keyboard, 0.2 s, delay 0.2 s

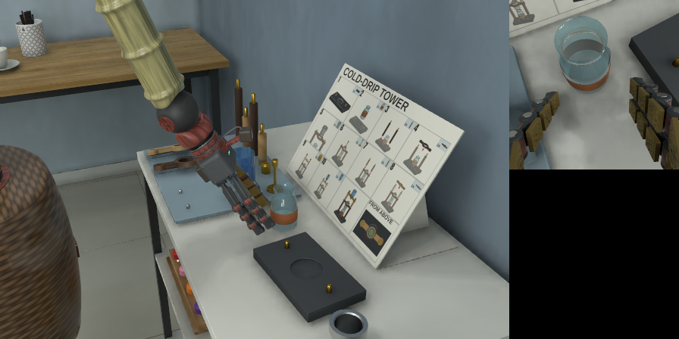R 5 622 951, 57 82 0, 0 0 -100, 83. Base. Camera 664, -1 48 88, 100 2 0

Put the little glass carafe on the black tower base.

> d21 f1 w3 e3
